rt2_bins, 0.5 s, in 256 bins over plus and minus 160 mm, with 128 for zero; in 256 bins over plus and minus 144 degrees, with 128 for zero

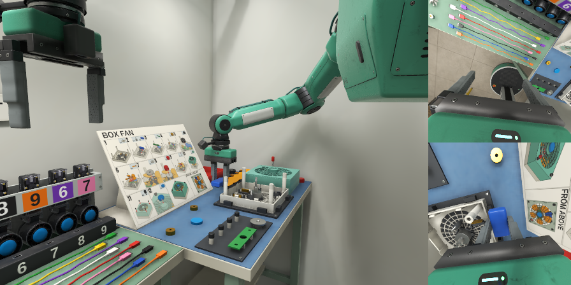R 482 -391 70, 0 0 -100, 96 -26 0, 36. L 530 228 322, 0 0 -100, 0 -100 0, 110. Base. Camera 228 511 336, 29 -95 -13, -96 -30 1

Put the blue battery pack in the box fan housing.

0 77 109 121 129 128 130 194 128 128 128 128 128 128 0 128 128 128
